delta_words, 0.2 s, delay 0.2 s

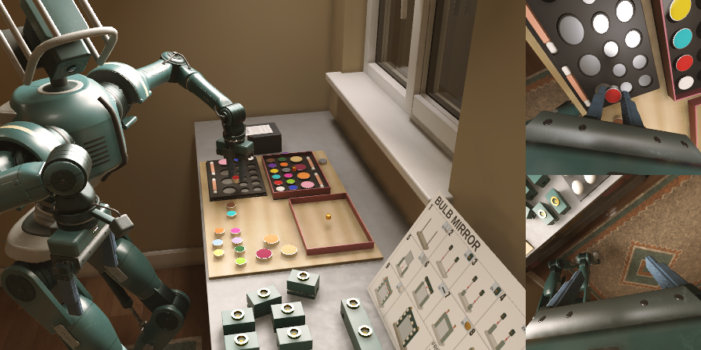R -294 559 681, 0 100 0, -21 0 -98, 110. L -110 809 1497, -1 100 0, 88 1 -47, 28. Base. Camera 878, -2 48 88, 100 3 0

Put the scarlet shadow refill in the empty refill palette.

R right 0 L right 26 down 1 away 97 cw 6 close 3 B500500500
